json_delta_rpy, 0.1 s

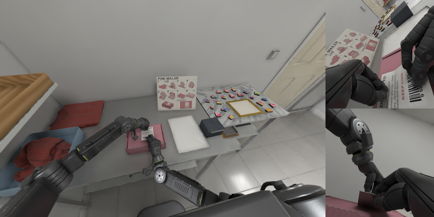R 471 2 939, 87 35 -35, 44 -24 86, 0, tips 13 37 104, 20 45 105, 5 49 103, -8 36 47, -18 35 43. L 552 3 928, 16 -7 -98, -49 86 -14, 0, tips 11 -33 104, 18 -40 105, 3 -41 105, -11 -42 102, -23 -44 92. Base. Camera 131 -16 1522, 69 -15 -71, -21 -98 0

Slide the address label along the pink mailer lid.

{"left": {"thumb": {"thumb_x": 0.6, "thumb_y": -5.0, "thumb_z": -2.1}, "index": {"index_x": 0.0, "index_y": 3.5, "index_z": -1.8}}}
